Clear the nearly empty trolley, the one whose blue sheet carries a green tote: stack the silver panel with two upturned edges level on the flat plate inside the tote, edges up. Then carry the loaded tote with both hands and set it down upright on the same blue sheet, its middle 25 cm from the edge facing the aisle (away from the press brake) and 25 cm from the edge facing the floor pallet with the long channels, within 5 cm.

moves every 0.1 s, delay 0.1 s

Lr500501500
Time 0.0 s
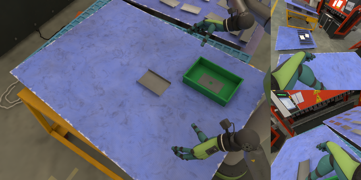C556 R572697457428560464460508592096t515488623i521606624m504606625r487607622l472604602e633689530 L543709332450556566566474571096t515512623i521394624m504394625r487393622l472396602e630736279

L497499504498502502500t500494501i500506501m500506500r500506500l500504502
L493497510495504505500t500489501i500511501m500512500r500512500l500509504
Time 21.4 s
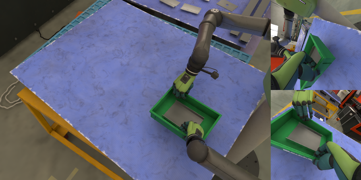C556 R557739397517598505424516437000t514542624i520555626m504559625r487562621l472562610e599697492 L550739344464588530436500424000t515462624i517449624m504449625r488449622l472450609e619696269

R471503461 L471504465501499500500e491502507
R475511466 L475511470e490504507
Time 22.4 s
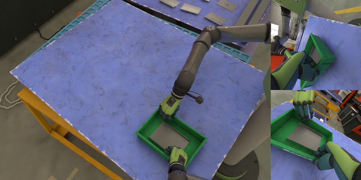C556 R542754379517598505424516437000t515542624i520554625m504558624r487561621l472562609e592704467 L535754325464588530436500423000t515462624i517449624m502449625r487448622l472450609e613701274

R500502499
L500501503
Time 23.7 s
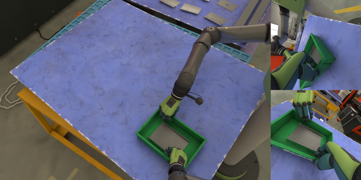C556 R542755378516599505424515437000t515542624i520554625m504558624r487561621l472561609e592704467 L535756325463588530436499423000t515462624i518450624m506449625r487449622l472450609e614702274

Lm500510495
L501499501
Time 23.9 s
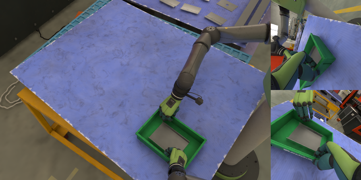C556 R542755378516599504424515437000t515542624i520554626m504558624r487561621l472561609e592704467 L535755325463588530436499423000t515462624i517449624m505448625r487448622l472450609e613702274

hold
R500500500
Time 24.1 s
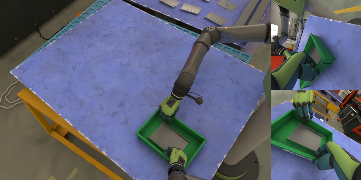C556 R542755378516599504424515437000t515542624i520554625m504558624r487561621l472561609e592704467 L535756325463588530436499424000t515462624i517449624m504449625r487448622l472450609e613702274

R500502500 L501501500
R500503500 L500503500
R500499500500500500500 L500498500500500500500
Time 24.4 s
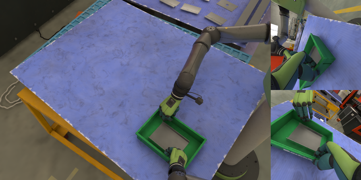C556 R542755378516599504424515437000t515542624i520554625m504558624r487561621l472561609e592704467 L535756325463588530436499424000t515462624i517449624m504449625r487448622l472450609e613702274

hold
R500499500
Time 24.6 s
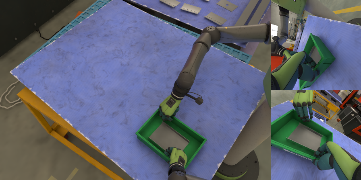C556 R542755378516599504424515437000t515542624i520554625m504558624r487561621l472561609e592704467 L535756325463588530435499424000t515462624i517449624m504449625r487448622l472450609e613702274

Lt502466483m501511494r501504498
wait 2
R500500500500501500500t506529485i499482491m500495498 L501500501t502470486m500510495
R500501500t503514495i500491497m500498499r500499500l500499500 L500503501t500485495i502507497m500505498r500502499
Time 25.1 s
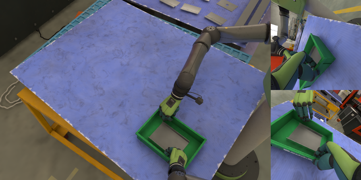C556 R542755378516599504424515437000t515542624i520554626m504558624r487561621l472561609e592704467 L535756325463588530435499424000t515462624i517449624m505448625r487448622l472450609e613702274

Rt499500500i498501500m500501500r500501500l500501500 L500503501500499499500t500500499i500499500m499500500r500499500
R501500500t500499500i495502500 L500501500t500501500m500499500l500499500
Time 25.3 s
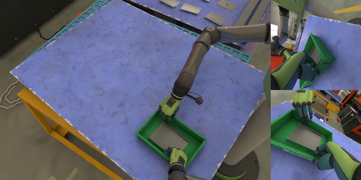C556 R542755378516599504424515437000t515541624i524554626m503558624r487561621l472561609e592704467 L535756325463588530435499424000t515463624i518449624m505448625r487448622l472450609e613702274

R500499500t501499500i499502500m500502500r500502500l500502500 L500499500t500501500i499498500m500498500r500498500l500498500
R500496501t501499500i499502500m500502500r500503500l500503500 L500496500t500501500i499498500m500498500r500497500l500497500
